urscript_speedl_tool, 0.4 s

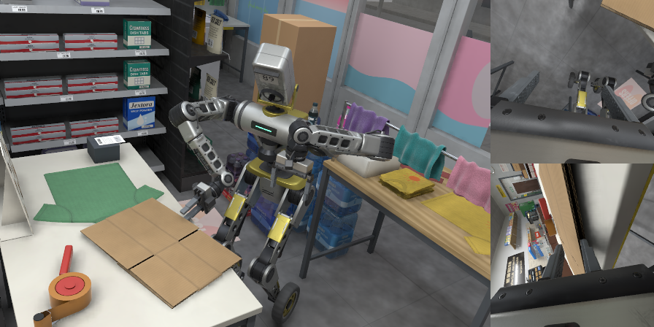R -107 920 1330, -61 35 -71, 22 94 27, 30. L 232 735 1260, 0 100 0, -83 0 55, 110. Base. Camera 956, 5 46 89, 99 -12 0

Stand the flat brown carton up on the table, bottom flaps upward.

speedl(in_tool([0.001, -0.006, -0.006, 0.25, 0.00, 0.01]), a=5) # right
rq_move(185) # right
speedl(in_tool([0.000, 0.000, 0.000, 0.00, 0.00, 0.00]), a=5) # left
rq_move(0) # left
set_base([0.000, 0.000, 0.000])
